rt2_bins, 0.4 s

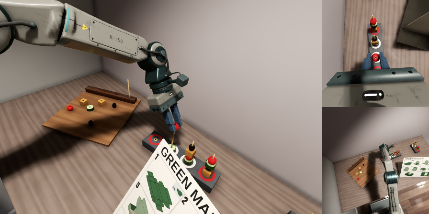R 723 -245 153, 4 -50 -87, -100 -8 0, 24. Base. Camera 363 -480 547, 61 51 -61, 68 -72 8

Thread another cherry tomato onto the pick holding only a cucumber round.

0 128 127 109 128 128 128 208 128 128 128
